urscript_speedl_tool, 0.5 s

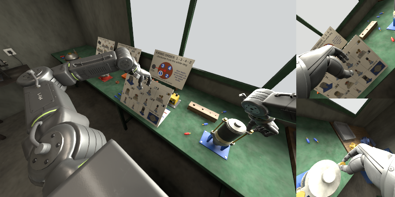R 467 416 214, 0 100 0, 97 0 -23, 3, tips 13 28 104, 15 49 106, 5 38 53, -8 35 47, -18 35 43. L -19 346 454, 0 100 0, -76 0 -65, 33, tips 12 -16 105, 20 -62 105, 5 -63 106, -8 -34 55, -18 -33 50. Base. Camera 664, 0 70 71, 100 0 0

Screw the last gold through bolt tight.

speedl(in_tool([0.001, -0.001, 0.001, 0.01, 0.00, -1.20]), a=5) # right
rq_move(232) # right
set_thumb([-0.008, -0.027, 0.007]) # right
set_index([-0.001, 0.033, 0.009]) # right
set_middle([0.000, 0.000, 0.000]) # right
set_ring([0.000, 0.000, 0.000]) # right
set_little([0.000, -0.003, 0.002]) # right
speedl(in_tool([-0.001, 0.000, 0.000, 0.00, 0.00, 0.00]), a=5) # left
rq_move(148) # left
set_thumb([0.000, 0.000, 0.000]) # left
set_index([0.000, 0.000, 0.000]) # left
set_middle([0.000, 0.000, 0.000]) # left
set_ring([0.000, 0.000, 0.000]) # left
set_little([0.000, 0.000, 0.000]) # left
set_base([0.000, 0.000, 0.000])
